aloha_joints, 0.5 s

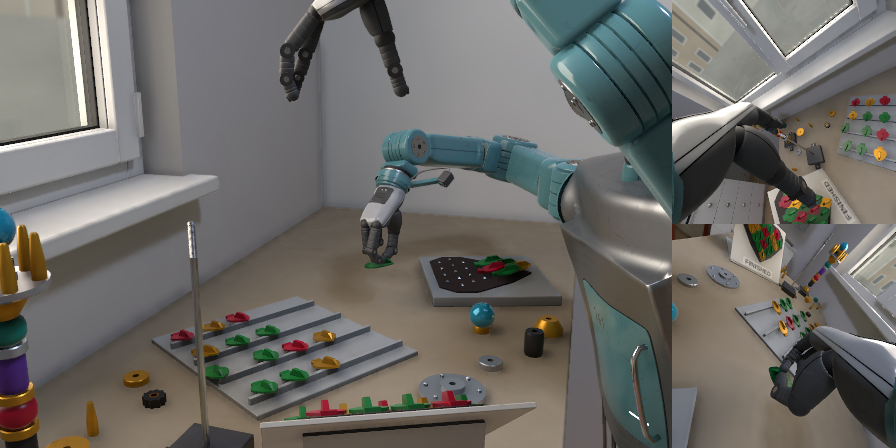R joints 113 91 -80 126 108 -62 -15, 472 -309 80, -1 6 -100, 66 75 4, 0, tips 18 36 106, 20 53 108, 6 45 62. L joints 158 16 -80 66 94 -105 52, 561 87 416, 0 0 -100, -100 0 0, 96, tips 15 12 123, 21 -106 124, 4 -106 125. Torso joints 83. Base. Camera 618 846 464, -5 -96 -26, -100 6 -1
[2.765, 0.275, -1.396, 1.157, 1.637, -1.839, 0.906, 1.00, 0.015, 0.012, 0.123, 0.021, -0.106, 0.124, 0.004, -0.106, 0.125, 1.979, 1.587, -1.402, 2.190, 1.890, -1.077, -0.255, 0.00, 0.018, 0.036, 0.106, 0.020, 0.053, 0.108, 0.006, 0.045, 0.062, 0.083, 0.000, 0.000, 0.000]

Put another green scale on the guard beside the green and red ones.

[2.767, 0.274, -1.396, 1.154, 1.636, -1.840, 0.904, 1.00, 0.015, 0.012, 0.123, 0.021, -0.106, 0.124, 0.004, -0.106, 0.125, 2.073, 1.923, -1.451, 2.313, 2.236, -1.338, -0.772, 0.00, 0.018, 0.041, 0.104, 0.020, 0.047, 0.105, 0.006, 0.045, 0.062, 0.082, 0.000, 0.000, 0.000]
